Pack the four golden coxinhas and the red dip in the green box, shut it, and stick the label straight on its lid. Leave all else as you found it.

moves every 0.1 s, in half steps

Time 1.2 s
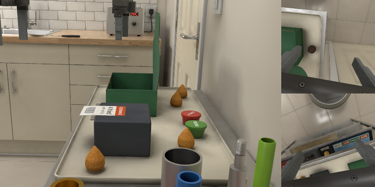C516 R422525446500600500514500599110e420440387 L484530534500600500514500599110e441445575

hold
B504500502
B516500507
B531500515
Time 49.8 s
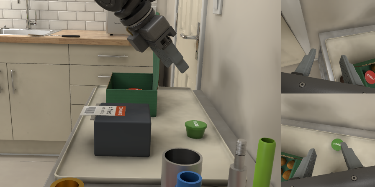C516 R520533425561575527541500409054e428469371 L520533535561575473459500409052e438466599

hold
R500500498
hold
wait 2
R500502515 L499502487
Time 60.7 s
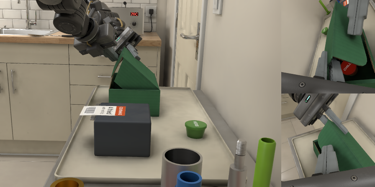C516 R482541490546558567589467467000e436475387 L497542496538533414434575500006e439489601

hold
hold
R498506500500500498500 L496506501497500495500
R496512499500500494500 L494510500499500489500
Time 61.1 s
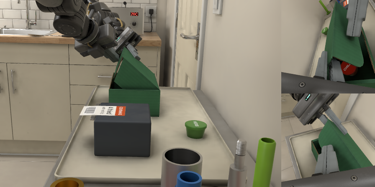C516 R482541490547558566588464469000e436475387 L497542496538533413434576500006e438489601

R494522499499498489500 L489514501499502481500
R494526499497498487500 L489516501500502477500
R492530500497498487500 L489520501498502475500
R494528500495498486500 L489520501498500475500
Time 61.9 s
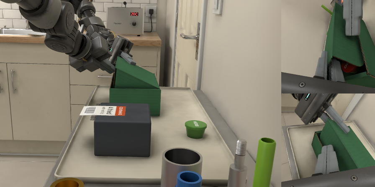C516 R479549490552554566583450475000e436483387 L494547496545521413458591499006e436499602

R475450492486494513500 L498504501500500500500
R491442485477492525500
R512436478468490537500
R523440475463490542500e489376559 L500502502
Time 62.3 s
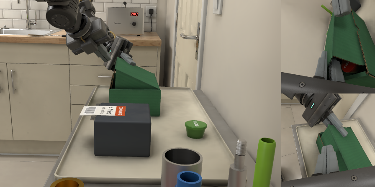C516 R477539487541568561590459485000e435466389 L494547496545520413459591500006e436499602

R541462477465490541500
R556490483471492534500
R562514491479494526500
R557524496483494518500
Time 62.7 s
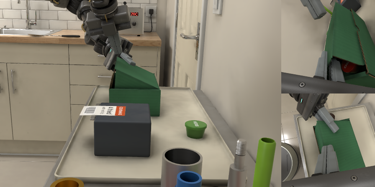C516 R486535484520586548598479496000e435455403 L494547496545521413458591500006e436499602

R532534498489496510500
R509536498495498505500 L500502502500500502524
R494528499
R496512499
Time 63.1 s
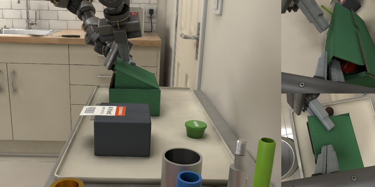C516 R489541484514589544599485499000e437459410 L494547496545521413458591500012e436499602

hold
hold
hold
L500500498
L498506500
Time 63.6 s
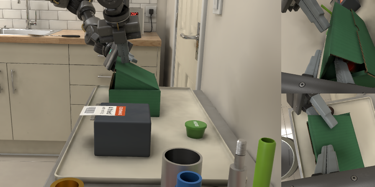C516 R489541484515589544599484499000e437459409 L494547496545521413458591500030e436499602

L494512499e503502495
hold
L496504501
L487500517e493490513
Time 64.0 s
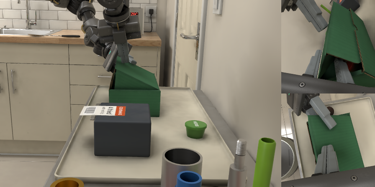C516 R489541484515589544599484499000e437459410 L493549496545521413458591500029e437499602

L478494538e483476529
L468490562e473464541
R498502500 L463482573e468452546
R496506501500500494500 L467466568e464450547
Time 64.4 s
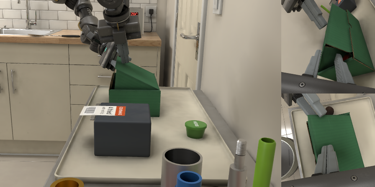C516 R490541483515589544599484499000e437459409 L488547506545521413458591500030e432493608

R494510500499500487500 L472454553e459454548
R492516500500500482500 L481454536e461470540
R492518500500500477500 L485458525500502500500e465480534
R490524500500500473500e500504485 L493476513e479494519
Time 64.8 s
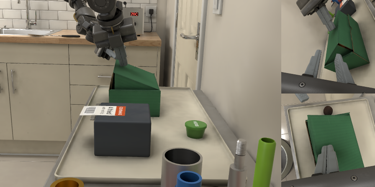C516 R488544484524587543596474499000e437459406 L484539514545521413458591500030e425486616

R490526500500500469500e500510482
R490528500500500467500e502516482
R492528500500500467500 L500500498
R494528499500500469500
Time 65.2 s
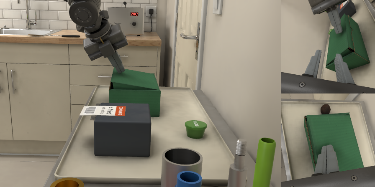C516 R487549484542580543589454499000e437462403 L483537514545521413458591500030e424486617

R496524499500500473500
R496522499500500477500
R498516500500500484500
R500510500500500490500
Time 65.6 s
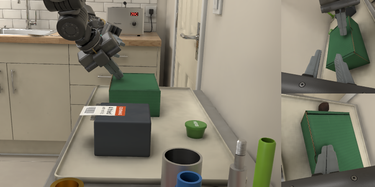C516 R486553484554572543580440499000e438466403 L483537514545521413458591500030e424486617

R500504500
hold
hold
R485478494 L505492497508494518500e494484507
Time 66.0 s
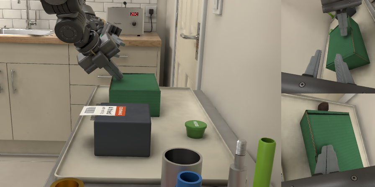C516 R486553484556571543579439499000e438467402 L483537514545521413458591500030e424486617

R467452485504504501500e496478493 L508486494519486540500e495466505
R449424473519518505500e479448451 L514480487531478559500e512432486
R440418458536534511509e472456429 L515488481539474574494
R452436451555550518500e474486415 L528502470542472579500
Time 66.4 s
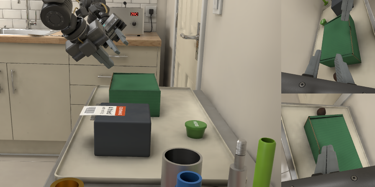C516 R478542479558568545580442484005e435459394 L485535512542549424430571506030e427475615

R469468451567560521516e482530417 L538524462544470581483
R487496451575566523500e487564420 L541538459544470581500
R496508451575568523510 L536536462543472577500
R496512443575568523500 L523526473535476565500
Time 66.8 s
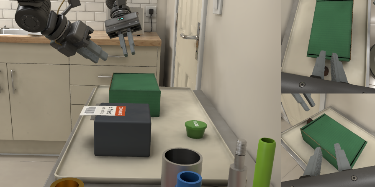C516 R474538470569556547568473432031e432468379 L493540505519583448403524504013e443458588

R494512435573568522508 L511514482526482546500
R493510422573568520500 L502506492514490526500
R492508416573568520504e455582423
R490508409573568520500e447578425
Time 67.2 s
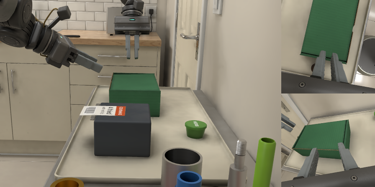C516 R472540456581546538531521407043e425484364 L494542503503591459400502497013e449456573

R491508405573568522500
R489508403571566522500
R491508403571564520500e458506452
R490508417560556517500e485458478 Le498500500
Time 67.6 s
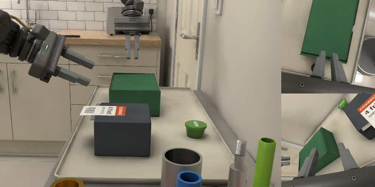C516 R470542437587544521486565425043e415492353 L494542503503591459400503497013e449456573

R492506434548546514503e517406513
R493504445542538513500e538360547
R492510442540538514500e547340584
R493512430542542515500e537340598
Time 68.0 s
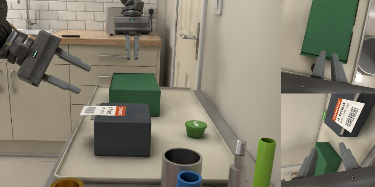C516 R469543426588546511462581456046e420471359 L494542503503591459400503497013e448457573

R491508421544544515500e522376576
R489510421542544515500e501430537
R487510435538538514500e491470504
R491510454526526511500e491486494
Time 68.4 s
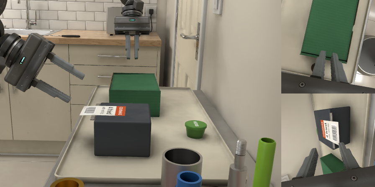C516 R466544413585552502448585492046e421456366 L494542503503591459400503497013e449456573

R498506477513514505500e496492499
Re501496504
hold
hold
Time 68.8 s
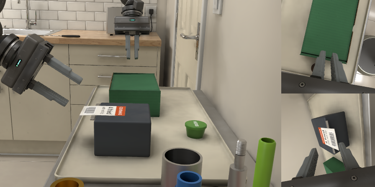C516 R466545410584554500446584501046e421455365 L494542503503591459400503497013e449456573

R510512500e485546461
R523524500500498500500e469586424
R530530495e462606414
R532524496e465592435
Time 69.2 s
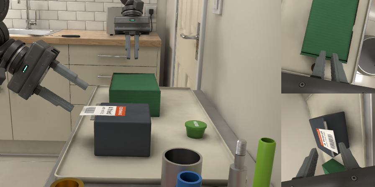C516 R469549410584555500445584500046e417467356 L494542503503591459400503497013e449456573

R531518500e472576456
R528514503e479564468
R518510502e484542482
Re492516492
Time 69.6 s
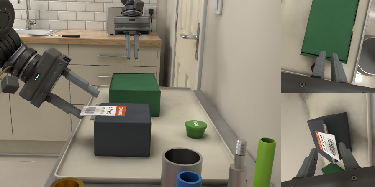C516 R475552410584555500445584500046e413479349 L494542503503591459400503497013e449456573

hold
R500498502500500500493
R500498502
R500498502500500500493
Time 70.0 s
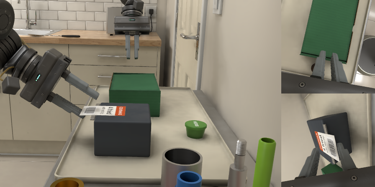C516 R475552410584554500446584500039e413479350 L494542503503591459400503497013e449456573

R500500500500500500493
R500500500500500500493
R500500500500500500493
R500500500500500500493
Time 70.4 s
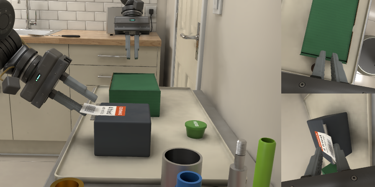C516 R475552410584554500446584500025e413479350 L494542503503591459400503497013e449456573

R500500500498500500493
R500500500500500500493
R500498500500500500493
R498498500500500500495
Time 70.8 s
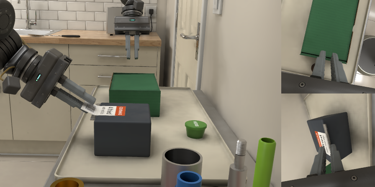C516 R475552410584554500446584500011e413479350 L494542503503591459400503497013e449456573

R498500500500500500496
R500500500500500500497
R500500500500500500497
hold
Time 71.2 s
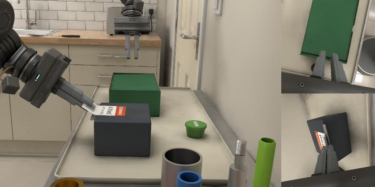C516 R475552410584554500446584500000e413479350 L494542503503591459400503497013e449456573

hold
R506482501
R510464500
R516450500
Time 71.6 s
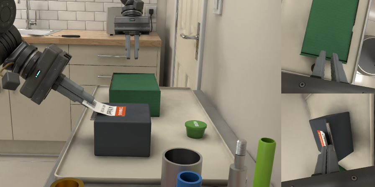C516 R475549410584554500446584500000e414476351 L494542503503591459400503497013e449456573

R520448501
R524442504500496500500
R528440513500490500500
R529454540500472502500
